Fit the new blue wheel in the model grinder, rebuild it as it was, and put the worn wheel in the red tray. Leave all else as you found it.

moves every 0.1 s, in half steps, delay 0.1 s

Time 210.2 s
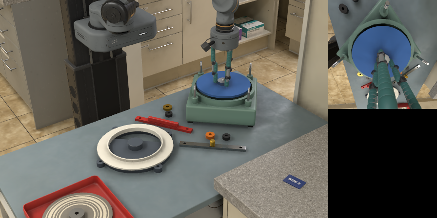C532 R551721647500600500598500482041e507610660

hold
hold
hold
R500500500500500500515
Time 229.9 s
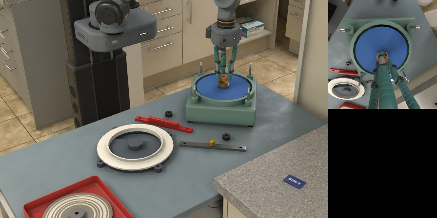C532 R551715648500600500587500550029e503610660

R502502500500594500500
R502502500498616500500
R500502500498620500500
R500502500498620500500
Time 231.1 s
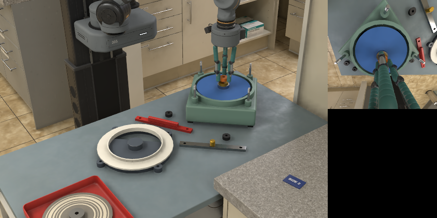C532 R552715647500600500473500404029e503610660

R500500502500622500500
R500500502500622500500
R500500502500620500500
R500500502500620500500
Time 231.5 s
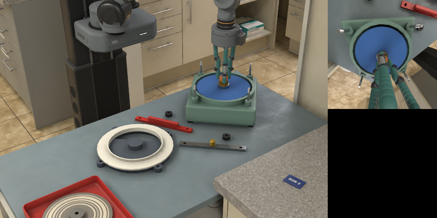C532 R551715647500600500408500461029e504609660

R500500502500620500500
R502500502500622500500
R502498502498622500500e498506500
R502498502498620500500
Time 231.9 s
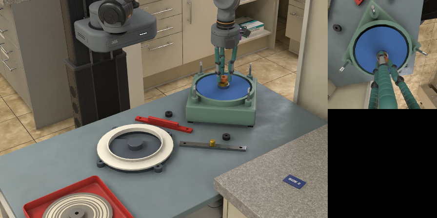C532 R551715647500600500412500548029e504609660

R502498502500612500510
R502498502500572500508
hold
hold
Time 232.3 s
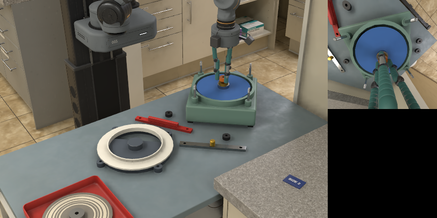C532 R551715647500600500470500595029e504609660

hold
hold
R500500502500500500500
hold
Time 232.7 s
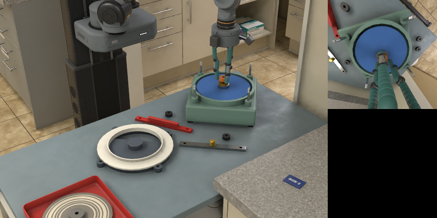C532 R552715648500600500470500595038e504609660

R500500498500492500500
R500500498500450500500
R500500500500406500500
R500500500500384500500
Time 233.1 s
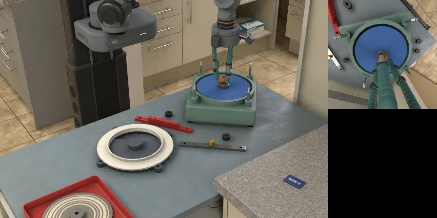C532 R552715648500600500447500585037e504609660

R500500500500378500500
R500500500502378500500
R500500500502380500500
R500500500500380500500
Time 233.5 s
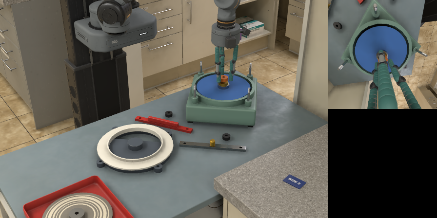C532 R552715648500600500401500512037e504609660

R500500500500378500500
R500500500500378500500
R500500500500380500500
R500500500500380502500
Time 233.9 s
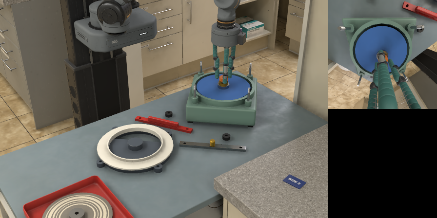C532 R552715648500600500429500430037e503609661

R500500500502380502500
R500500500502380500500
R500500498502380500500
R500500500500378500500
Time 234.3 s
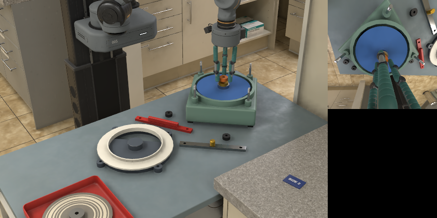C532 R552715648500600500510500400037e503609660

R500500500500378500500
R500500502500380500500
R500500500500380500500e496506499
R500500500500380500500
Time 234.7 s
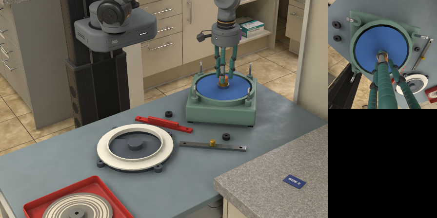C532 R552715648500600500577500437037e503609660

R498500498500380500500
R500500500500378500500
R500500500500386502488
R500500500500428502500
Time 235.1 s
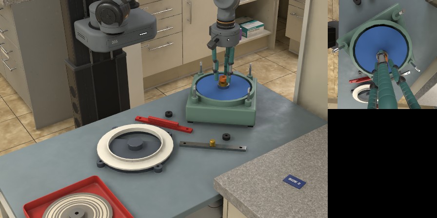C532 R551715648500600500595500531037e503610660

hold
hold
hold
hold
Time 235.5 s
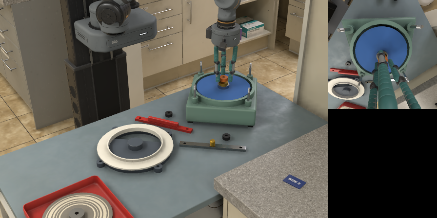C532 R551715648500600500586500550034e503610660

R502500502
hold
R502500502500508500494
R502500502500550500500
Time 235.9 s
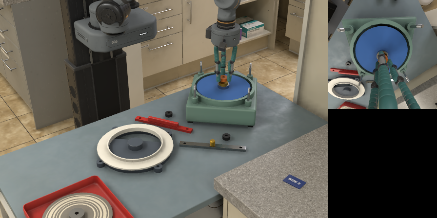C532 R551715647500600500587501550029e503610660

R502500502500594498500
R502500502500616498500
R502500502500622500500
R502500502500622500500
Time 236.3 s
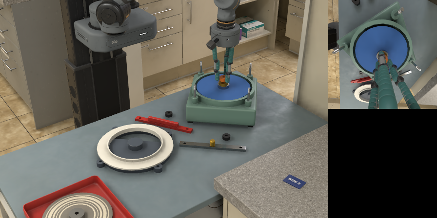C532 R551715647500600500600500495029e503610660

R502500502498622500500e498504500
R502500502498622500500
R502500500498622500500
R502500500500622500500
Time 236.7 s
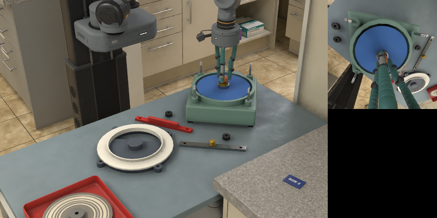C532 R551715648500600500549500413029e503610660

R502500500498622498500
R502500500498620500500
R502500500500620500500
R500500500498620500500
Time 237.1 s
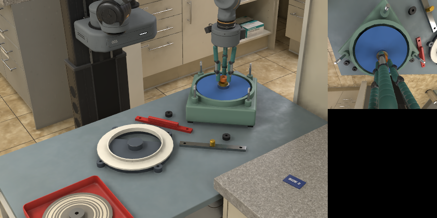C532 R551715648500600500462500407029e504610660

R500500500498620500500
R500500500498622500500
R500500500498622500500
R500500500498622500500e496502501
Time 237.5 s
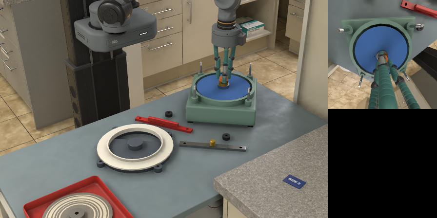C532 R552715648500600500408500461029e504609660

R500500500498620500500
R500500502498620500500
R500500502498620500500
R500500502498622500500
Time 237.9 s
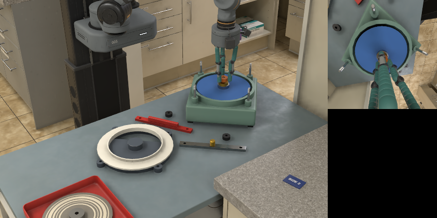C532 R552715647500600500412500548029e504609660

R500500502498614502510
R500500502498572502508
hold
hold
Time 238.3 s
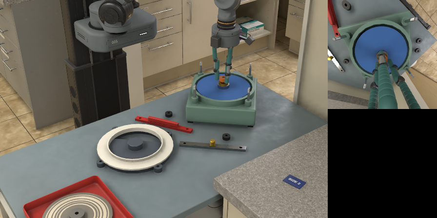C532 R552715648500600500470500595037e505609661

R500500498500500500500
R500500500
R500500500
hold
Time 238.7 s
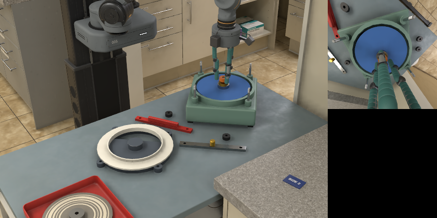C532 R552715648500600500470500595037e505609661

hold
R500500500500450500500
R500500500502400500500
R500500500502380500500
R500500500502380500500
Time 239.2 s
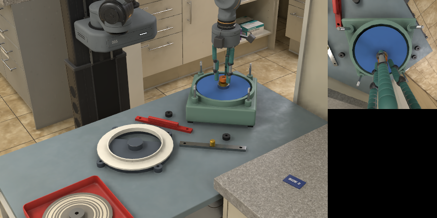C532 R552715648500600500430500572037e504609661

R500500500500378500500
R500500500500378500500
R500500500502380500500e493504497
R500500500502380500500
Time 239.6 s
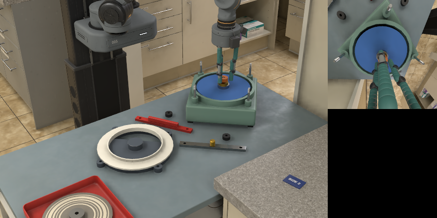C532 R552715648500600500400500501037e504609661

R498500500502380500500
R500500500502378500500
R500500500500378500500
R500500500500380500500
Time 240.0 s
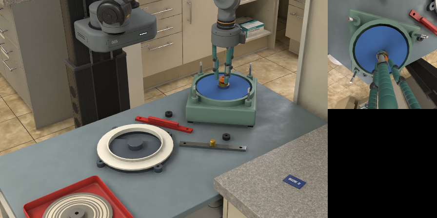C532 R552715648500600500446500416037e504610660

R500500500500380500500
R500500500502380500500
R500500500502380502500
R500500500500380500500
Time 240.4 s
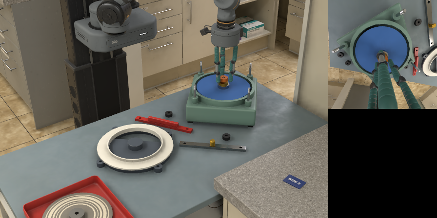C532 R551715648500600500532500405037e504610660

R500502500500378500500
R500500500500378500500
R500500500500380500500
R500500500500380500500e496506499
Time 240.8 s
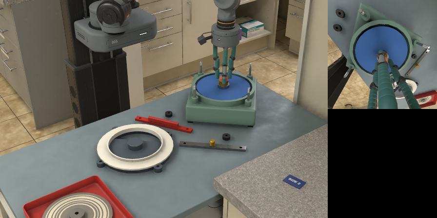C532 R552715648500600500594500466037e503610660

R500500500500378500500
R500500500500388500488
R500500500500430500500
R500500500500474502500
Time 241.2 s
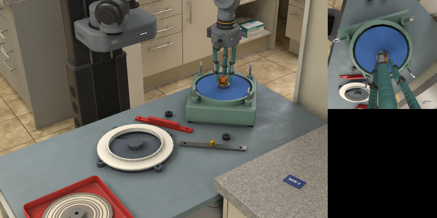C532 R551715648500600500592500540037e503610660

hold
hold
hold
R502500502500508498494
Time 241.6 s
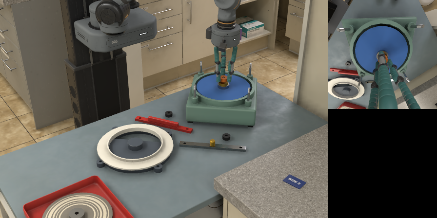C532 R551715647500600500586501550029e503611660

R502500502500550498500
R502500502500594500500
R502500502500618500500
R502500502500622498500
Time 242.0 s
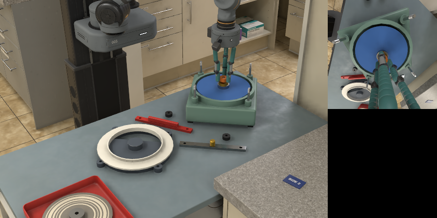C532 R551715647500600500598500518029e503610660

R502500502498622500500
R502500502498622500500
R502500502498622500500
R502500502498622498500e496504501
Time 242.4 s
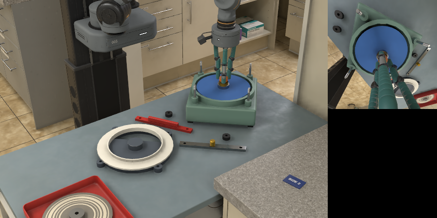C532 R551715648500600500567500426029e504610660

R502500500498622498500
R502500500500622500500
R502500500500622500500
R502500500498620500500
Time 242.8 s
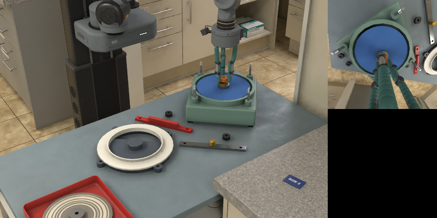C532 R551715648500600500484500401029e504610660

R502500500498620500500
R500500500498622500500
R500500500498622500500
R500500500498620500500
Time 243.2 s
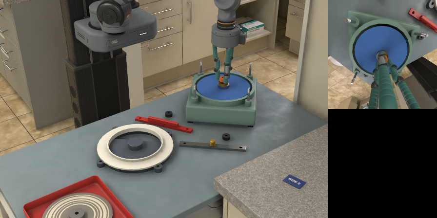C532 R551715648500600500413500451029e504610660

R500500500498620500500
R500500500498622500500
R500500500498622500500e498502500
R500500502498620502500
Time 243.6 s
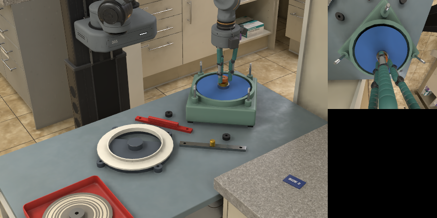C532 R552715647501600500404500527029e504609660

R500500502498620502500
R500500502498612502510
R500500502498572502508
hold
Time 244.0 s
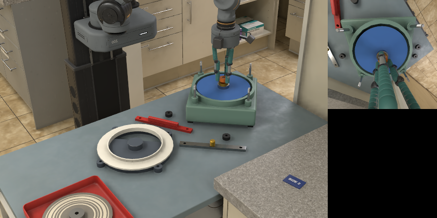C532 R552715648500600500465500594032e504609661

R500500498500504500500
R498500498500492500500
R498500498500450500500
R500500500500404500500
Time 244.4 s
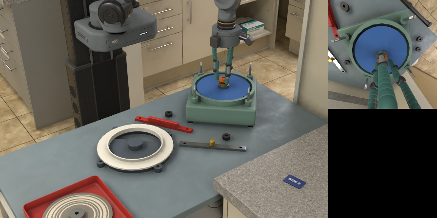C532 R551715648500600500464500593037e504609660

R500500500502384500500
R500500500502380500500
R500500500500378500500
R500500500500378500500
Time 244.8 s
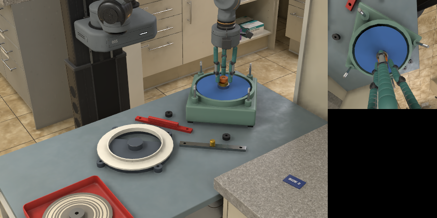C532 R552715648500600500406500534037e504609660

R500500500500380500500
R500500500502380500500
R500500500502380502500
R500500500500380500500e496508499
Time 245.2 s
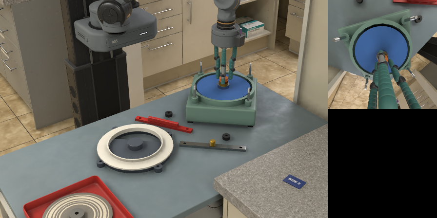C532 R551715648500600500415500448037e504609660

R500500500500378500500
R498500500502378500500
R500500500502380500500
R502500500500380500500
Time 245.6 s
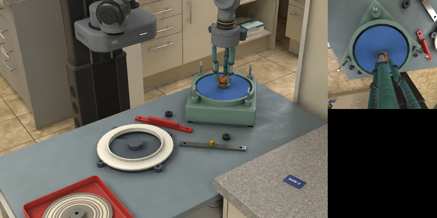C532 R551715648500600500477500403037e503610660

R500500500500380500500
R500500500500378500500
R500500500500378502500
R500500500500380502500
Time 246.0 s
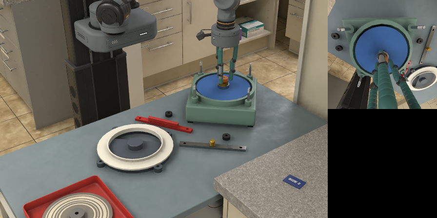C532 R551715648500600500570500429037e503610660

R500500500502380500500
R500500500502380500500
R500500500500380500500
R500500500500386500485
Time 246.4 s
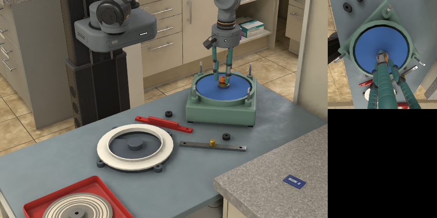C532 R552715648500600500600500498037e503610660

R500500500500428500500
R500500500500474500500
R500500500
hold
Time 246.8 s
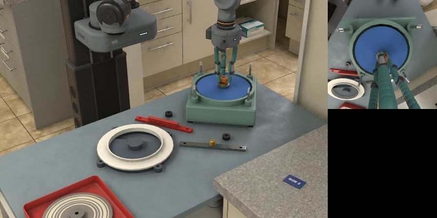C532 R552715647500600500586500551030e504610660

hold
hold
R500500502500500500490
hold
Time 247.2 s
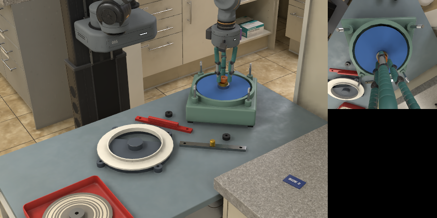C532 R552715647500600500586500551029e504610660

hold
hold
hold
R500500502500548500500
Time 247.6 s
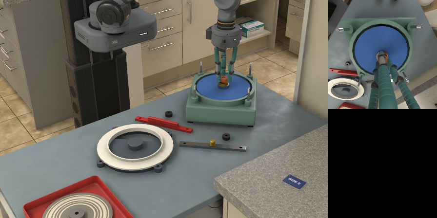C532 R552715647500600500586500551029e504610660

R500500502500594500500
R500500502500612500500e496502499
R500500502500614500500
R500500502498614500500
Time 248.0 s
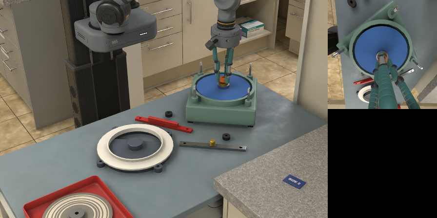C532 R551715647500600500598500478029e503611660

R500500502498612500500
R500500502498612500500
R500500502498614500500
R502500502498614500500
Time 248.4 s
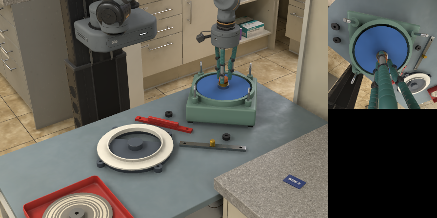C532 R551715647500600500550500413029e503610660

R502500502498614500500
R502500502498614500500e500502502
R502500502498614500500
R502500502498614500500
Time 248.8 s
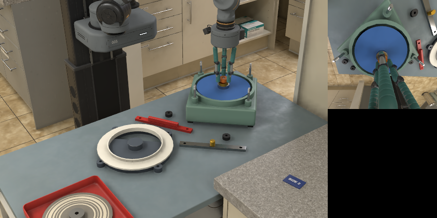C532 R551716647501600500479500402029e503610660

R502500502500612502500
R502500502500612500500
R502500502498612500500
R502500502500612502500
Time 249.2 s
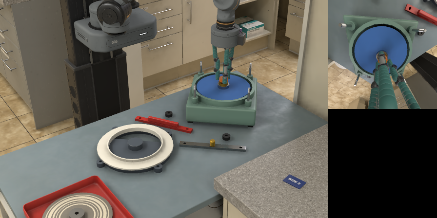C532 R551716648500600500409500459029e504609660

R502500500500612500500e500504498
R502500500498614500500
R502500500498614500500
R502500500498612500500
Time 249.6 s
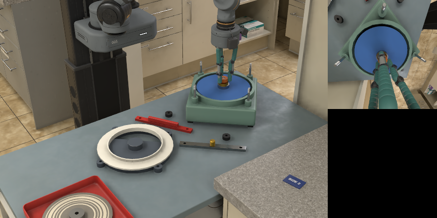C532 R551716648500600500409500541029e504610660

R502500500498606500500
R502500500500570500500
hold
hold
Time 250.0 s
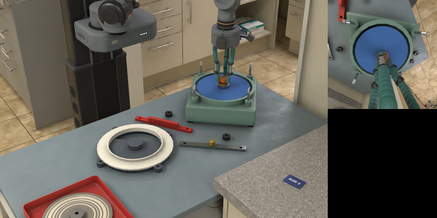C532 R552716647500600500437500578029e504609661

hold
R500500502500506500510
R500500502500504500508
hold
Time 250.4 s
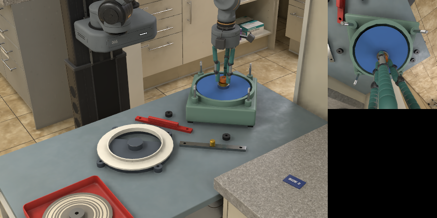C532 R552716647500600500439500579033e504609660

hold
hold
hold
hold
R500478500500466500500
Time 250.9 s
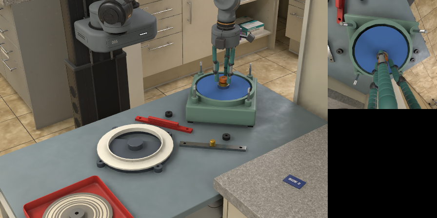C532 R552716648500600500439500580037e504609661

R498454498500430500500
R491432486500414500500
R479428470502412502529
R461450443502414502500
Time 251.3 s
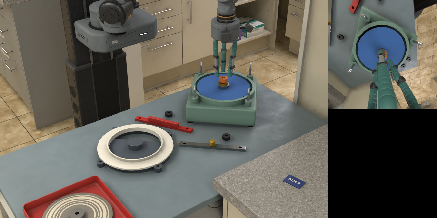C532 R550705646501600499409501541037e499604660

R447480423500414500500
R437496413500414500500
R439500413500414502500
R441500414500414502500
